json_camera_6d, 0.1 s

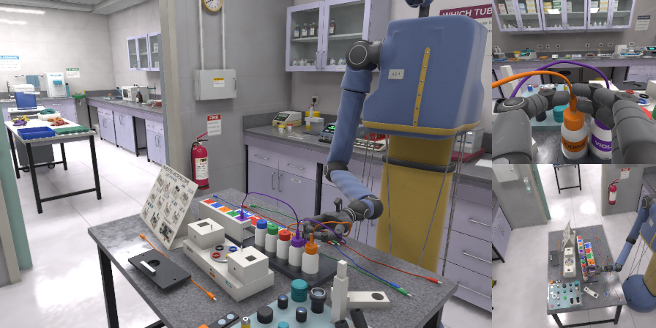R 209 230 1095, -77 22 -60, -63 -12 77, 4, tips 0 -17 158, 15 5 160, -15 14 161. Base. Camera 690, -1 -96 -27
{"arm": {"position": [0.209, 0.230, 1.095], "rotation": [-0.100, -0.967, -0.235, -0.632, -0.121, 0.766], "gripper": 0.004, "thumb": [0.000, -0.017, 0.158], "index": [0.015, 0.005, 0.160], "middle": [-0.015, 0.014, 0.161]}, "base": [0.000, 0.000, 0.000]}

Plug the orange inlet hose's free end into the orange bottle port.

{"arm": {"position": [0.210, 0.233, 1.097], "rotation": [-0.102, -0.965, -0.240, -0.631, -0.124, 0.766], "gripper": 0.000, "thumb": [0.000, -0.004, 0.151], "index": [0.015, -0.006, 0.153], "middle": [-0.015, 0.002, 0.154]}, "base": [0.000, 0.000, 0.000]}
